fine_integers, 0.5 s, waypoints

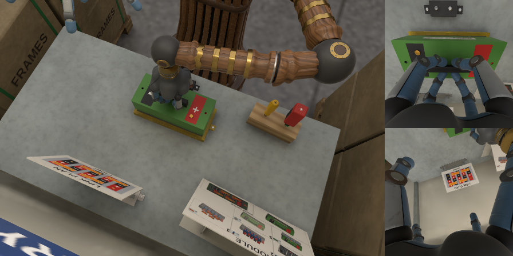R 593 -147 1329, 53 10 -84, 72 47 51, 195, tips 0 -110 179, 146 0 158, 0 109 179, -146 0 157. L 583 84 986, 0 0 -100, -71 70 0, 25, tips 0 22 179, 22 2 177, -3 -23 179, -23 -3 178. Base. Camera 941 303 1897, -29 -12 -95, -38 92 0
59279,-14688,132861,13266,23064,5153,19540,0,-11005,17864,14582,-25,15772,39,10910,17857,-14627,10,15738,58293,8398,98645,12144,-28936,-8,2547,0,2246,17862,2154,219,17734,-264,-2261,17871,-2344,-251,17788,0,0,0

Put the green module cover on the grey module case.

59338,-14720,132845,13266,23063,5154,19540,0,-11033,17885,14614,-29,15742,40,10947,17844,-14551,12,15744,58288,8444,98449,12041,-29044,61,4926,0,3439,17861,3455,21,17834,-45,-3355,17865,-3538,-6,17882,5,8,2
